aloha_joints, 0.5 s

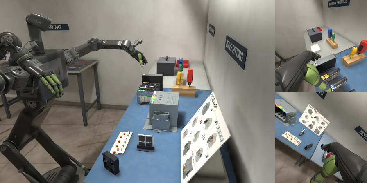R joints 58 102 -15 128 103 -88 34, 310 -366 380, 0 0 -100, 100 0 0, 96, tips 15 -12 123, 21 106 124, 4 106 125, -13 107 122, -28 104 102. L joints 122 76 -119 94 -126 78 -64, 525 554 270, 47 -3 -88, -8 -100 0, 96, tips 15 12 123, 21 -106 124, 4 -106 125, -13 -107 122, -28 -104 102. Torso joints 421. Base. Camera 828 -1040 676, -21 91 -37, 98 21 -3
[2.135, 1.324, -2.073, 1.647, -2.193, 1.354, -1.121, 1.00, 0.015, 0.012, 0.123, 0.021, -0.106, 0.124, 0.004, -0.106, 0.125, -0.013, -0.107, 0.122, -0.028, -0.104, 0.102, 1.007, 1.775, -0.256, 2.236, 1.791, -1.539, 0.600, 1.00, 0.015, -0.012, 0.123, 0.021, 0.106, 0.124, 0.004, 0.106, 0.125, -0.013, 0.107, 0.122, -0.028, 0.104, 0.102, 0.421, 0.000, 0.000, 0.000]

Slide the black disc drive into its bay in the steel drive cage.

[2.136, 1.327, -2.076, 1.646, -2.220, 1.364, -1.138, 1.00, 0.015, 0.012, 0.123, 0.021, -0.106, 0.124, 0.004, -0.106, 0.125, -0.013, -0.107, 0.122, -0.028, -0.104, 0.102, 1.007, 1.776, -0.257, 2.236, 1.791, -1.539, 0.600, 1.00, 0.015, -0.012, 0.123, 0.021, 0.106, 0.124, 0.004, 0.106, 0.125, -0.013, 0.107, 0.122, -0.028, 0.104, 0.102, 0.421, 0.000, 0.000, 0.000]
